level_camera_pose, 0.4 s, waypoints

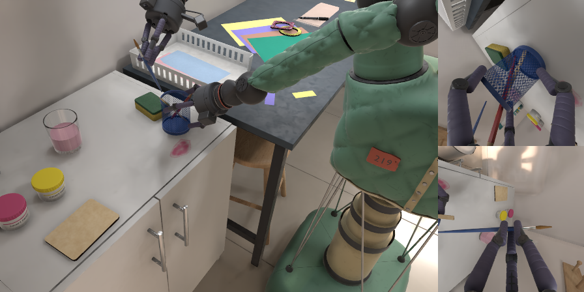R -143 401 728, -29 51 -81, 31 -75 -58, 14. L -79 592 790, -72 58 39, 51 82 -27, 92. Camera 656, 3 67 74, 100 -5 0
R464600432471551419531425442014 L480648447428558539551582473092

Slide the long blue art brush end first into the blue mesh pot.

R470599438469526409539416462000 L480648447428558539551582473087
